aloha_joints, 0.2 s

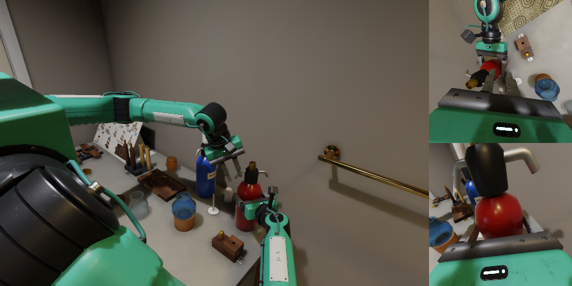R joints 27 35 -40 85 -60 29 -80, 681 -131 143, 54 83 -16, 84 -54 0, 89. L joints 78 9 -81 94 -115 80 -46, 582 -127 277, 26 -27 -93, -72 59 -38, 26. Torso joints 668. Base. Camera 58 -484 700, 68 58 -44, 66 -75 3
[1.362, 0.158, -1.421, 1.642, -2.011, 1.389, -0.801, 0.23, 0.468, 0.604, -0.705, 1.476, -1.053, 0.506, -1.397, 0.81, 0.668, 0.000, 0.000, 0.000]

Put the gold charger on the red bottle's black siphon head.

[1.235, 0.206, -1.402, 1.746, -2.099, 1.401, -0.347, 0.23, 0.469, 0.606, -0.707, 1.478, -1.053, 0.506, -1.393, 0.65, 0.668, 0.000, 0.000, 0.000]
